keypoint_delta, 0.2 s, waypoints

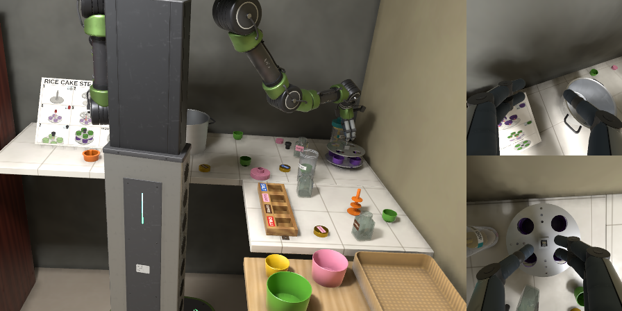R 565 670 1790, 26 97 -3, 7 -5 -100, 32, tips 0 -25 145, 12 24 146, -12 24 147. L -364 461 1865, 30 65 70, 92 0 -39, 60, tips 0 39 145, 12 -38 147, -12 -38 146. Base. Camera 1708, 3 41 91, 100 -8 0

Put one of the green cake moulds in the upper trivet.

R500494500500501504500500495t500499500i500500500m500501500 L501500500503500499495500502t500500500i500500500m500500500 B500500500
